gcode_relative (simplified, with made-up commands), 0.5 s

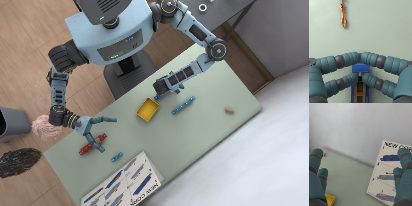R 423 -221 331, 74 67 -8, 67 -74 4, 112, tips 19 -66 131, 19 66 131, -19 66 131, -19 -66 131. L 305 206 38, -10 55 -83, 98 18 0, 0, tips 19 7 108, 19 -8 108, -19 -11 109, -19 10 109. Base. Camera 503 -39 1221, -12 6 -99, 45 89 0

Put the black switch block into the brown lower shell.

T2 G91 G1 X0.0 Y0.0 Z0.4 A0.0 B0.0 C0.0 S16.6
T2 M100 (thumb) 0.0 6.7 0.7
T2 M100 (index) 0.0 -7.0 0.8
T2 M100 (middle) 0.0 -6.2 0.5
T2 M100 (ring) 0.0 7.0 0.5
